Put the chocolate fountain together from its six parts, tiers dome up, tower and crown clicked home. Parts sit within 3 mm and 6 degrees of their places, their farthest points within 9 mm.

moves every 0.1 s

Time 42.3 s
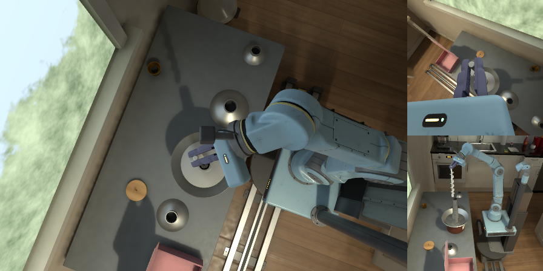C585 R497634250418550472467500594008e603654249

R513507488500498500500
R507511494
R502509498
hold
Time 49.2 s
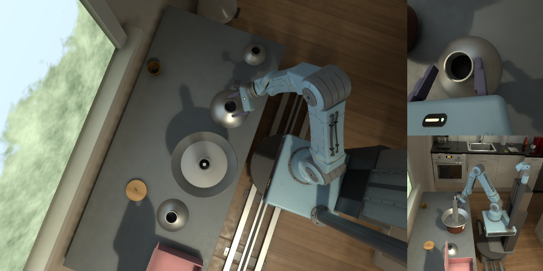C585 R529781316422561486482500598072e582674296

R497511497
R499505498
hold
R500500500
hold
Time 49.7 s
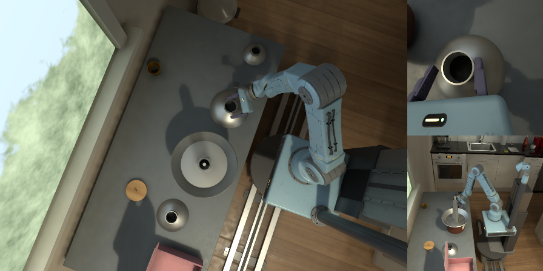C585 R528784315422561486482500598072e580676298

R500500500500500500460
R500500500500500500460
R500500500500500500460
R500500500500500500460
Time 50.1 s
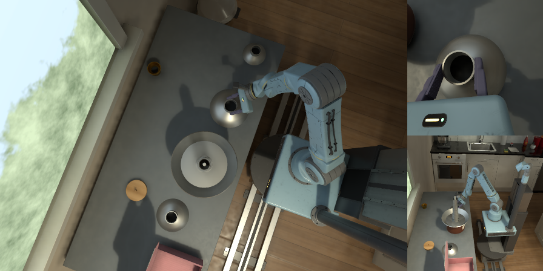C585 R528784315422561486482500598056e580676298

R500500500500500500490
R500500500500500500490
R500500500500500500490
hold
hold
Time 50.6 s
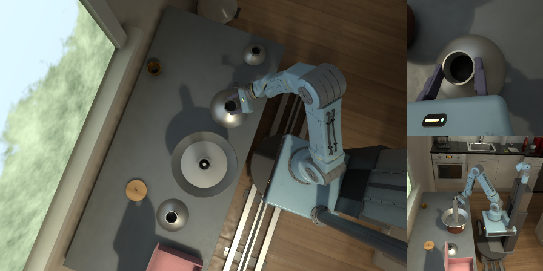C585 R528784315422561486482500598056e580676298

Re508500505
Re516500510
Re518500511
Re518501511
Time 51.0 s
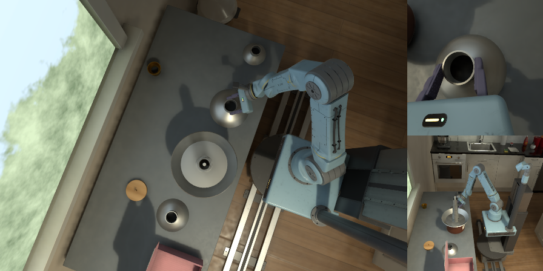C585 R528784315422561486482500598056e585676301

Re518502511
R500499500e518502511
Re518503511
Re519504512
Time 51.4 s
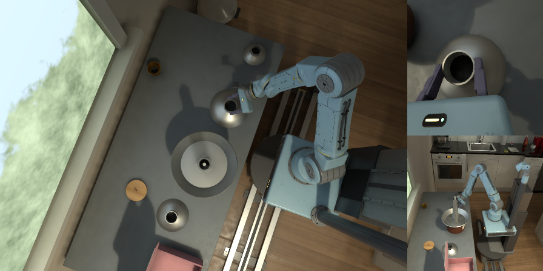C585 R528784315422561486482500598056e593677306

Re519505512
Re519505512
Re518506511
R500498500e518505510
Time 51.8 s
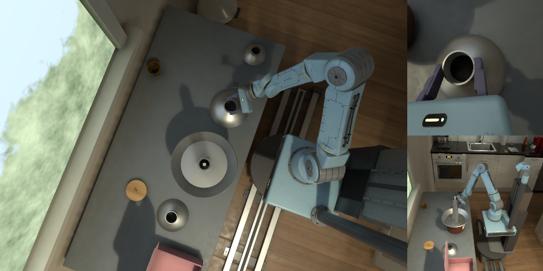C585 R528784316422561486482500598056e601680311

R500491500e514498500
R500482499e509488488
R499469496499501500500e507478474
R499459495499503501500e507471463
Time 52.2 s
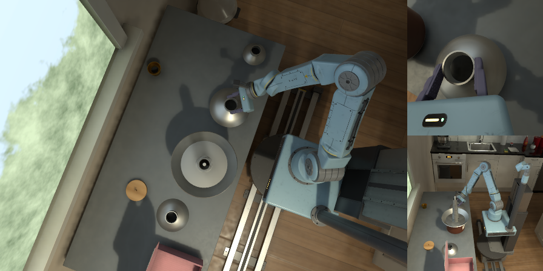C585 R528774315422561486484501599056e606675306

R498452491498505501500e507468454
R496450488497506501500e506469447
R496450487498506501500
R495449486497507502500
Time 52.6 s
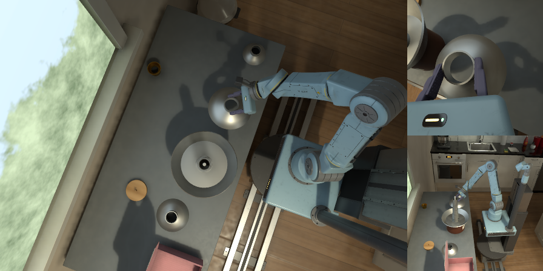C585 R526752310420559492493504600056e608662284

R495449485497508502500
R495450484497508501500
R495450483497507501500
R495451483497507501500
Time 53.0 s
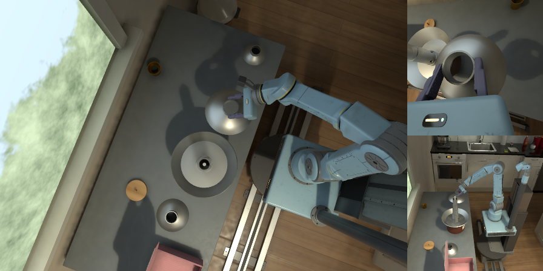C585 R524730302418557498504509600056e609654256

R494451483497508501500
R495451481497508501500
R495452481498507500500e500504447
R495452480498507500500
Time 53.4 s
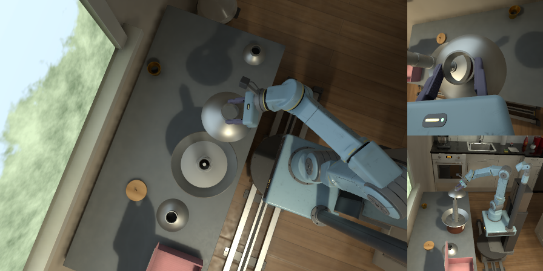C585 R522709294418557506515512598056e610654231

R493454478499508500500
R493454476499508500500
R491458471500508499500
R488464468501508498500e489516456
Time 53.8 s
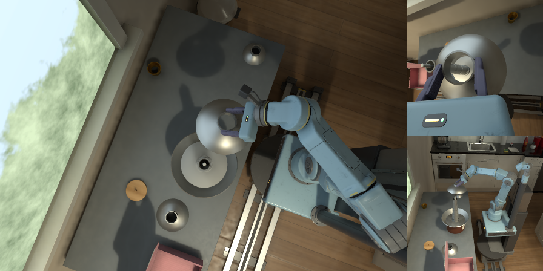C585 R518690282420558515527512596056e609659212

R484472463502509498500
R482483460503510498500
R481495458505510497500
R480506460505510497500
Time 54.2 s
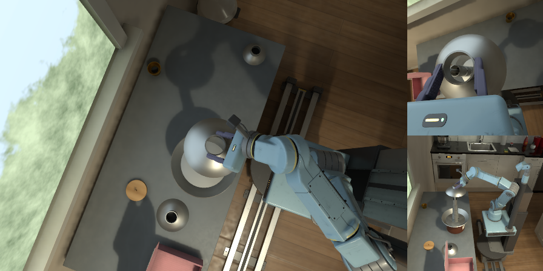C585 R510684265426560530541505591056e601670191

R483514469504508498500
R488519478503505499500
R492523485502504499500
R495525489
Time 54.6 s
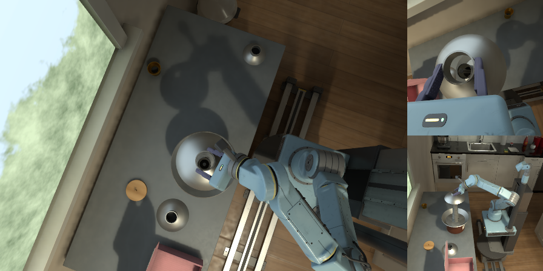C585 R505693255430560539549500587056e594681177

R497523494501501500500
R500518498
R500509499
hold
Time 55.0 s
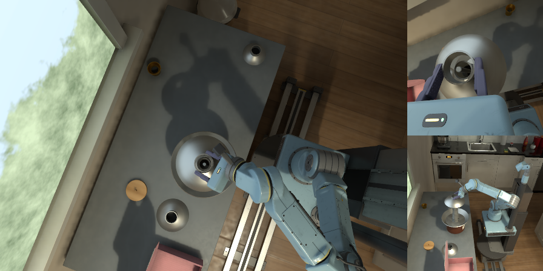C585 R504700254430560539549500587056e593685174

R500500500
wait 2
R501500499
R502501498
R501502498
R500504499
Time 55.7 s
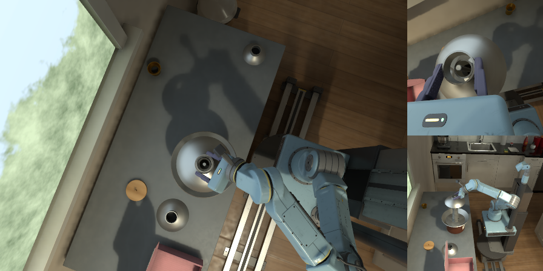C585 R504700254430560539549500587056e593685174

R500510499
R501517499
R501528500500501500500
R501537500
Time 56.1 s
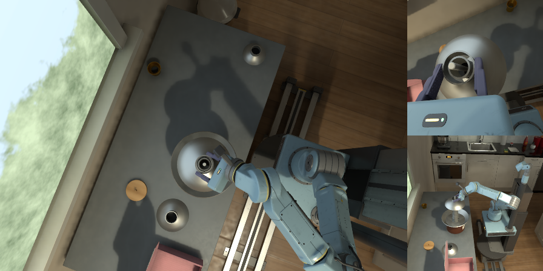C585 R504708254431560540549500587056e593687172

R500541500
R501540500
R501531500
R501519500
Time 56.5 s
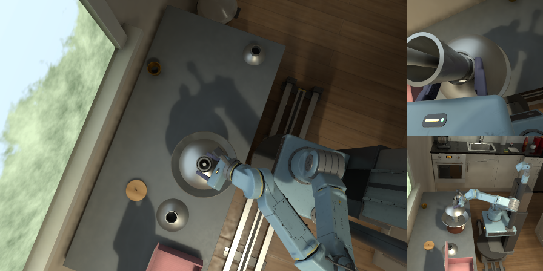C585 R504724253431560540550500587056e591690170

R500509500
hold
hold
hold
R500502499
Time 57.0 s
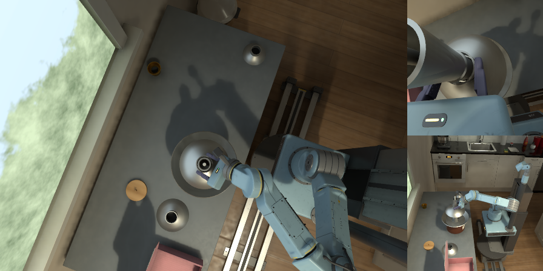C585 R504727253431560540550500587056e591690169

R500505499
R500507500
R500509500
R501516500
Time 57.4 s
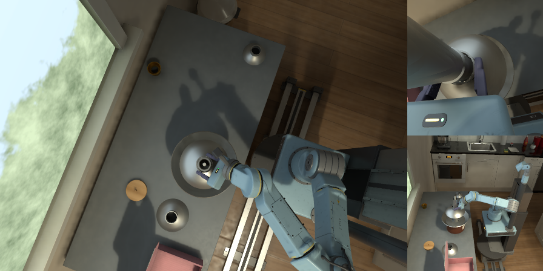C585 R504730253431560540550500587056e590691169

R501521500
R500523500
R501523500
R501518500
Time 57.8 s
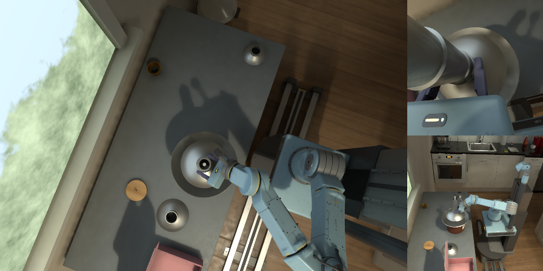C585 R504740253431560540550500587056e586695167

R500511500
hold
hold
R501501500500500500516
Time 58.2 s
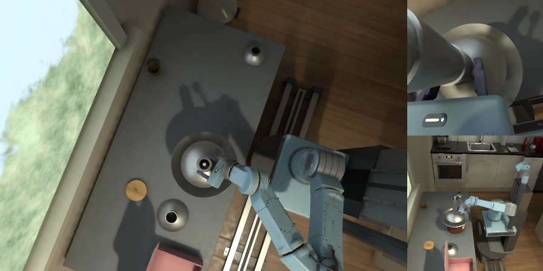C585 R504743253431560540550500587056e585697167

R501501501
R501500501
R502498501
R507494498
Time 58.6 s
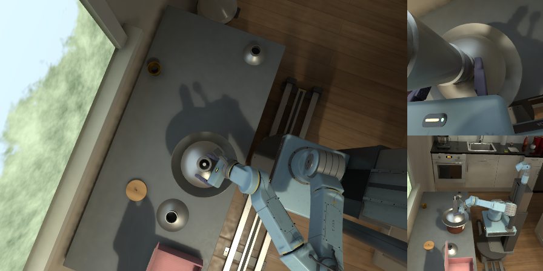C585 R505743254430560540550500587072e585696167

R512491495
R515489491
R515489485
R510493474500499500500
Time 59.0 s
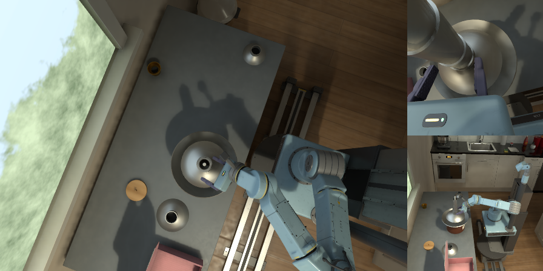C585 R511738250430560539550500587072e595694165

R502500464e523522480
R491507458500498500500e511539473
R482512456499498500500e499552470
R475515457499498500500e494547477
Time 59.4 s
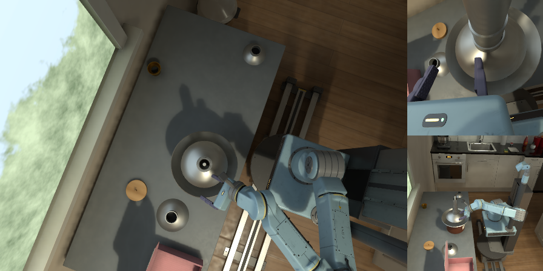C585 R508740232429560537547501588072e601710154

R471514459499497499500e493534485
R469515463499496499500e493515495
R467517465500496499500e491505500
R467521467499495498500e486508500
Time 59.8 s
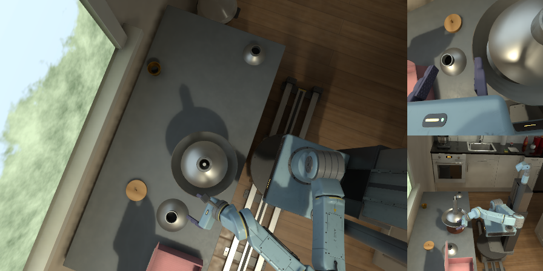C585 R494747216429561534543501590072e597719151

R467526469499495497500e482509500
R469532474499495497500e482502503
R472536478499495498500e482501504
R476538484499496499500e481502505
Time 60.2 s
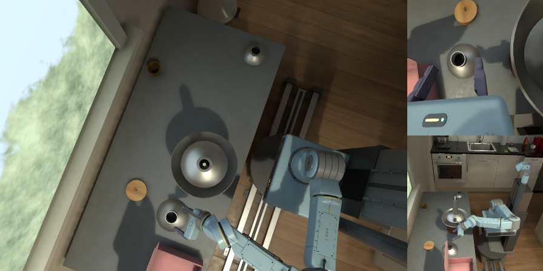C585 R480761204429565528537500593072e589722152

R479538488500497499500e481503505
R486530493500498499500e485500505
R491521496e489496505
R496510499e494495504
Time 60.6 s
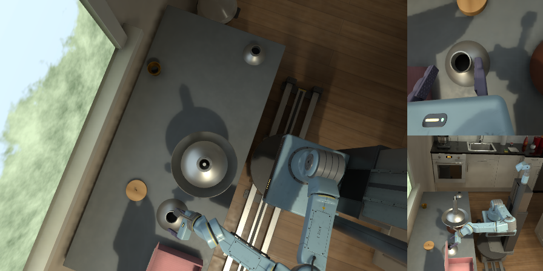C585 R473774200429566526534500594072e582723154

R499503500
hold
hold
hold
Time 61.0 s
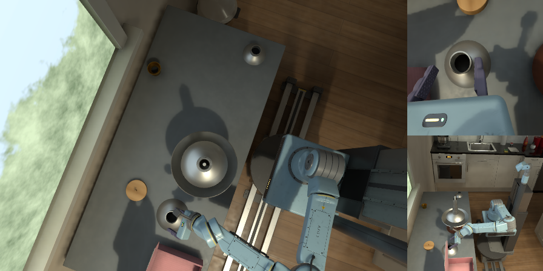C585 R473775200429566526534500594072e582722154

R497507498
R494514496499500500500e493503501
R492518497e490499504
R493518498e490502503
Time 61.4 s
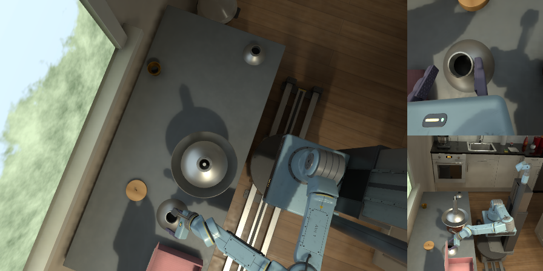C585 R471780199429566525534501594072e579723155

R494516498e492504502
R496511499e494501502
R498505499e497499502
hold
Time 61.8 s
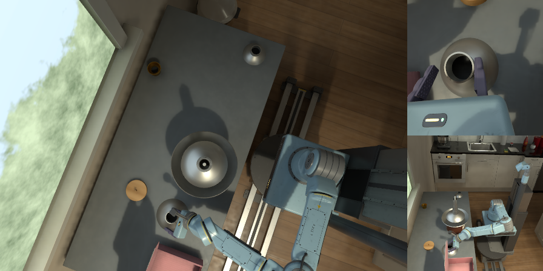C585 R469785199429566525534501594072e576724156

hold
hold
R500500500500500501460
R500500500500500501460
R500500500500500500460
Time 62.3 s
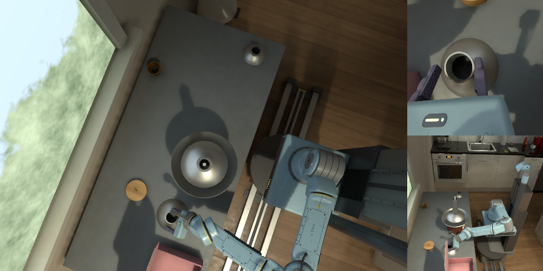C585 R469785199429565525534501594060e576724155

R500500500500500500460
R500500500500500500490
R500500500500500500490
R500500500500500500490
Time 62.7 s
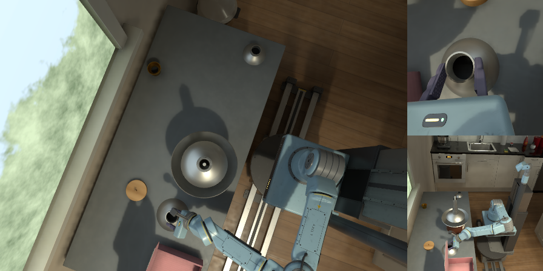C585 R469785199429565525534501594050e576724155

hold
hold
hold
R500495500
R500487500
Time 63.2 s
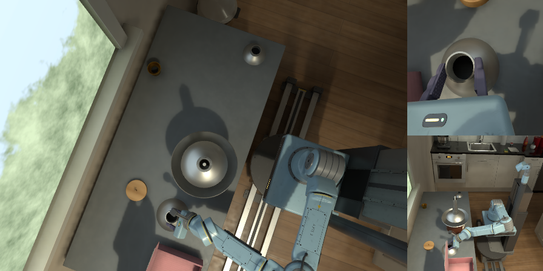C585 R469783199429565525534501594050e577724156

R501476502500499500500
R502465504500498500500
R504457507500498500500
R505452509500497500500e509462515
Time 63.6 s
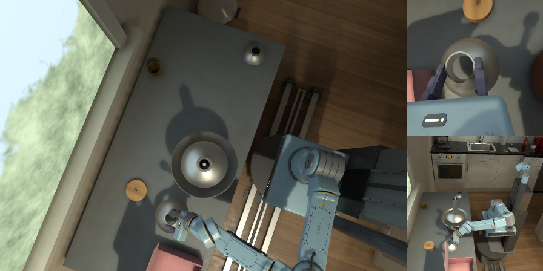C585 R470768201428565523531500595050e579714159

R506449512500496500500e510459518
R506449514500496500500e511462519
R506451513501495499500e512466519
R507451514501495500500e512468520
